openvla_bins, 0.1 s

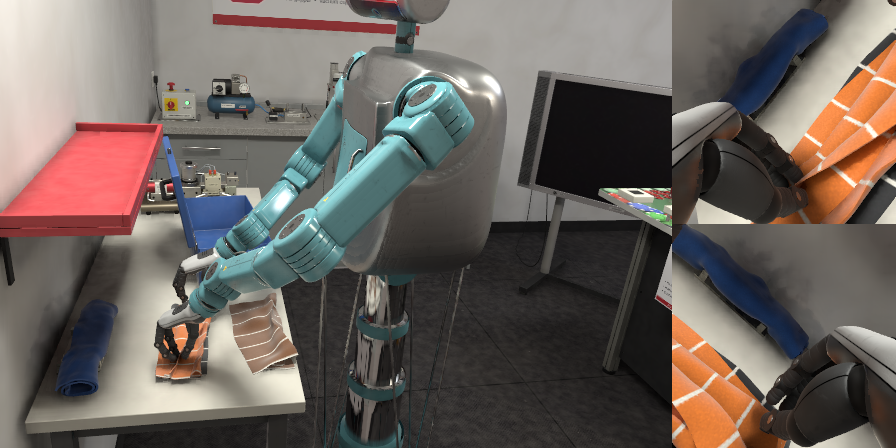R -352 180 1405, -28 91 31, -94 -19 -27, 7, tips 15 36 125, 21 57 126, 4 58 126. L -333 274 1239, -7 92 38, 100 9 -3, 6, tips 15 -36 125, 21 -55 126, 4 -58 125. Base. Camera 768, 6 -93 -37

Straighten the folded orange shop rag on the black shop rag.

128 128 128 128 128 128 18 128 128 128 128 128 128 128 128 128 128 128 128 128 128 128 0 128 127 128 128 130 127 128 129 128 128 128 128
